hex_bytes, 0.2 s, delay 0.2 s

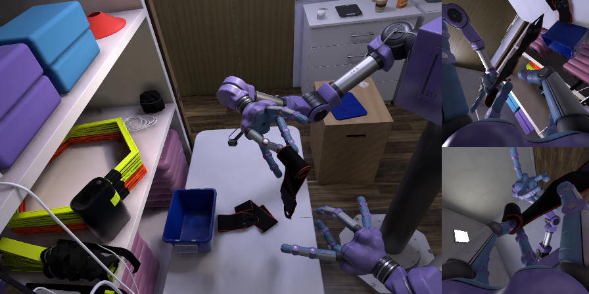R 100 594 574, 53 22 -82, 81 16 57, 1, tips 0 -10 182, 116 0 177, 1 10 184, -116 0 177. L 171 756 447, -54 14 83, -5 98 -20, 24, tips 0 22 179, 146 0 157, 0 -22 179, -146 0 157. Camera 1140, -10 69 71, 99 15 0

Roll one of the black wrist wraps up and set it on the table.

800801800800800800FFF8008008008008008008008008008008008007316918098077FAC9FDFE800800800800800800800800800800800800
